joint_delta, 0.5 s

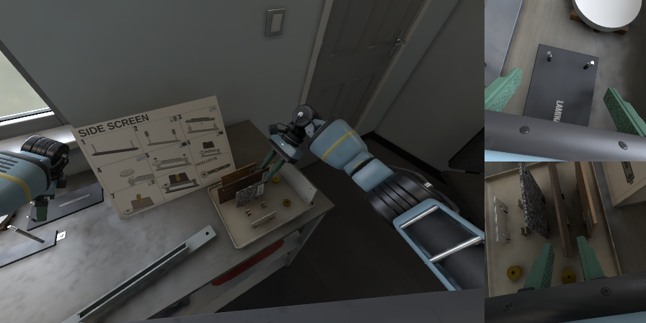R joints 84 19 -50 55 -92 95 -87, 583 -124 83, -26 55 -80, 91 42 -1, 32. L joints 83 47 -59 51 -141 98 116, 530 606 46, -24 50 -83, 90 44 0, 110. Torso joints 429. Base. Head -4 47. Camera 182 -6 559, 68 -5 -73, -7 -100 0

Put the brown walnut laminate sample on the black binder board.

R491500497504495488497468 L501500500500500501499500 B500500500
